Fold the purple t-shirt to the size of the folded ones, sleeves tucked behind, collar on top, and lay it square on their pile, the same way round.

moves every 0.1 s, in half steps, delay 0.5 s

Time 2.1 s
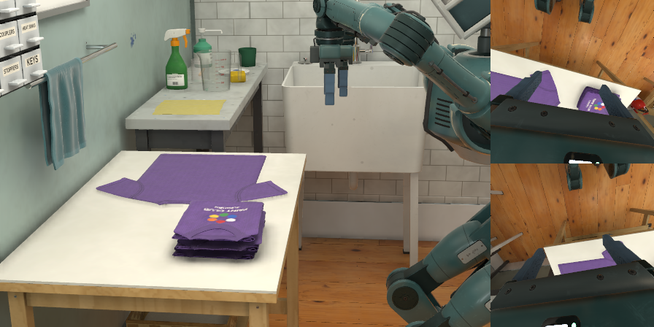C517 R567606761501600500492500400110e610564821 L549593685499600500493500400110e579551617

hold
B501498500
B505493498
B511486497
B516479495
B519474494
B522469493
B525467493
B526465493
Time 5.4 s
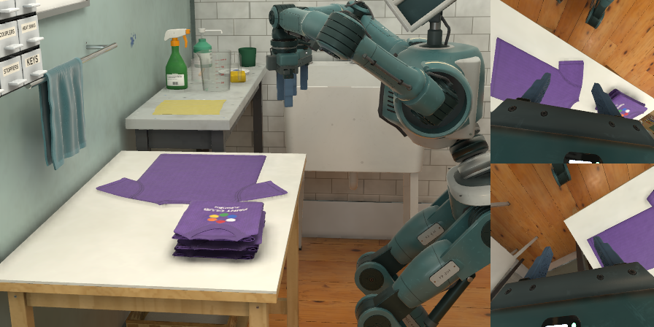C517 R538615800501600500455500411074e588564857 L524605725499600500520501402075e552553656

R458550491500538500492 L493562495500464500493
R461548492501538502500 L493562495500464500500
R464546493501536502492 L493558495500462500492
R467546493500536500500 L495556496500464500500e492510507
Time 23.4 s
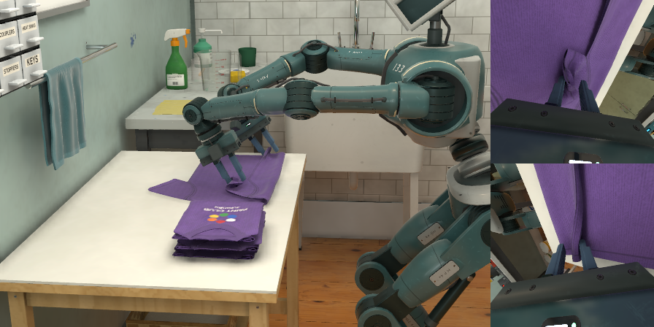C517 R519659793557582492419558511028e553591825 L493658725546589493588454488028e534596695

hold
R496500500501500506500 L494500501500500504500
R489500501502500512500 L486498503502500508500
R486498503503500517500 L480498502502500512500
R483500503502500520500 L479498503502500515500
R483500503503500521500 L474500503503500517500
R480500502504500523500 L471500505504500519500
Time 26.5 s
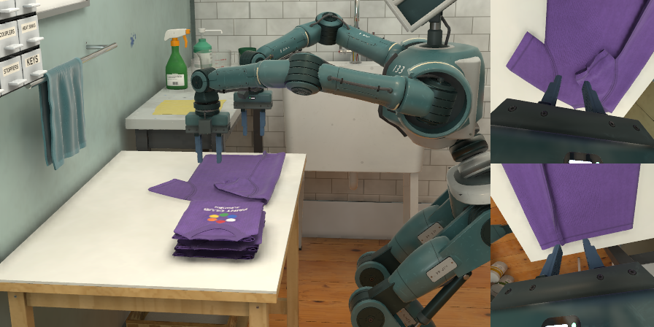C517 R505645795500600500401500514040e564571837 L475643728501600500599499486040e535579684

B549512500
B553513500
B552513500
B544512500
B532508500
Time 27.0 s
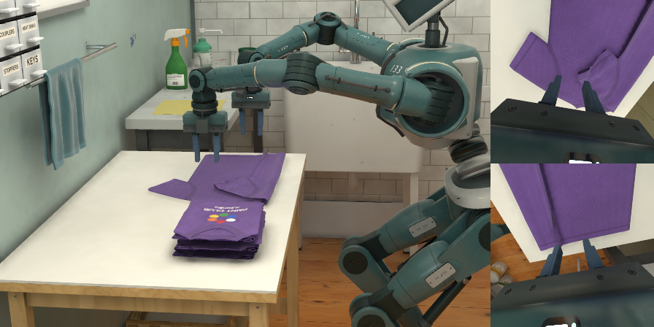C517 R502644794500600500401500514040e560571837 L471643727500600500599500486040e531579684

B516504500
hold
hold
hold
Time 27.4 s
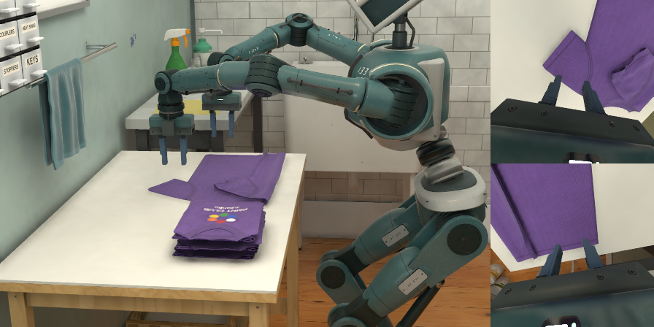C517 R479645792500600500401500514040e538571834 L449644724501600500599499486040e509579681

hold
hold
hold
R500504504 L500504504
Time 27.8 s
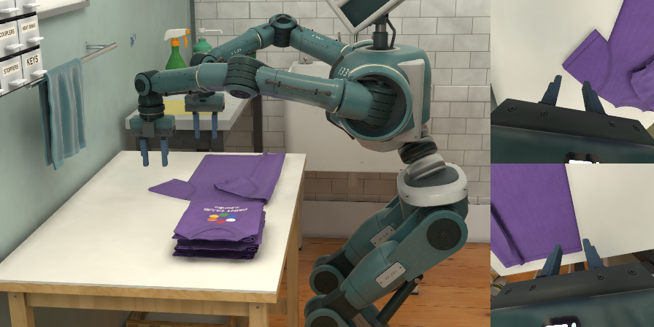C517 R470645791500600500401500514040e529571833 L439644723501600500599499486040e500579680

R500508509 L500508509
R499514514 L500514516
R499520519 L500518521
R499526523 L502524524
R500530525 L502528524
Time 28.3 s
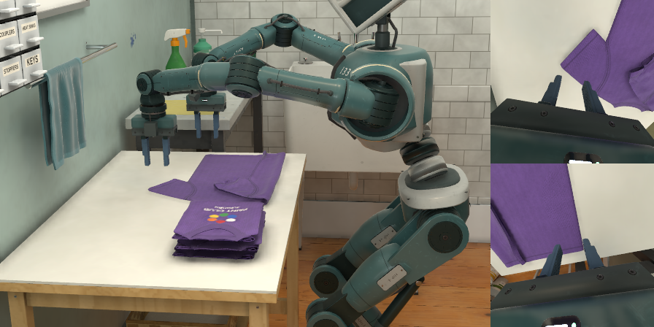C517 R471644791500600500401500514040e530571833 L440643723501600500599499486040e500579680

R499532523 L501532522
R499532519 L499532519
R499530514 L499530514
R500530512 L501530511501500502500
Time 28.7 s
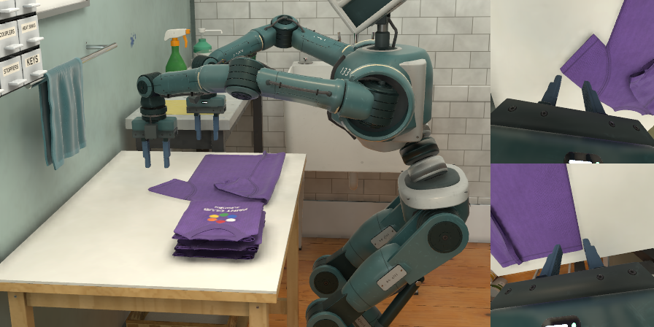C517 R470647793500600500401500514040e530572835 L440646726501600500599499486040e500581683

R499528507 L501528506
R500524504 L500524504
R501518502 L499516503
R500512500 L499510503
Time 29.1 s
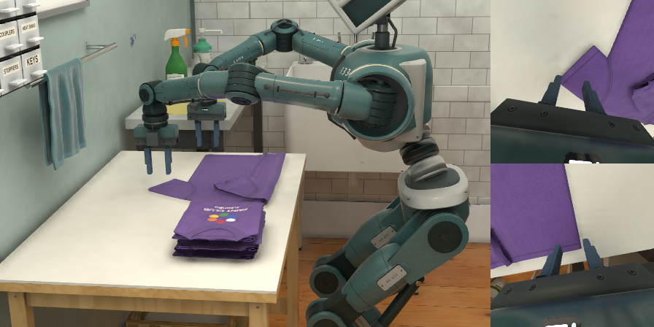C517 R470654798500600500401500514040e530576837 L440652731501600500599499486040e499585687

L500506500
hold
hold
hold
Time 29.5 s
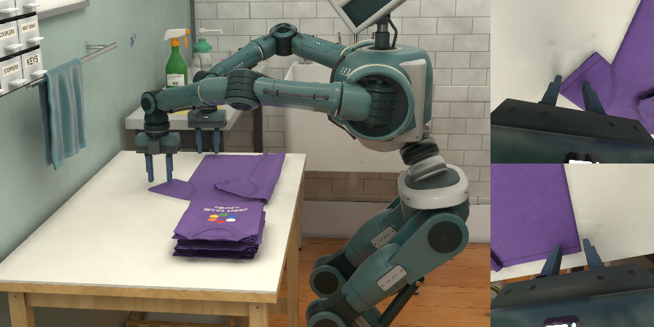C517 R470660800500600500401500514040e530579838 L440658733500600500599500486040e499588688

R500502500
R500504500 L500504500
R500506500 L500506500
R500506500 L500508500
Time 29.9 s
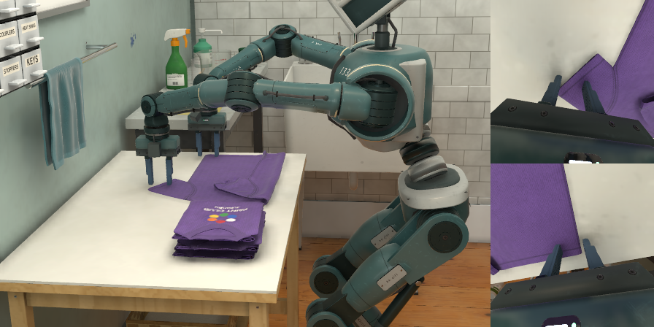C517 R470661800500600500401500514040e530580838 L440660733500600500599500486040e499589689

R500508500 L501506502
R500508500 L501506502
R500508500 L500508500
L500508500
L500508500
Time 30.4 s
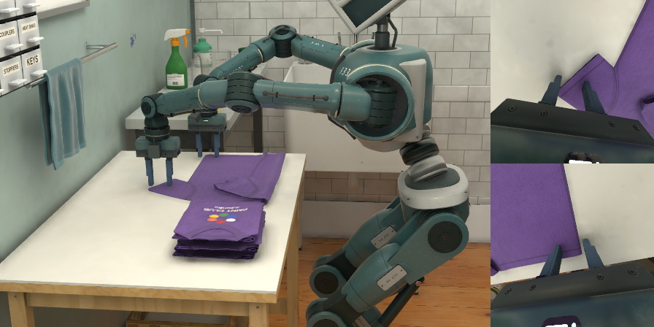C517 R470662800500600500401500514040e530580838 L440661733500600500599500486040e499590689

hold
hold
hold
R500508500500500500496 L500508500500500500496
hold
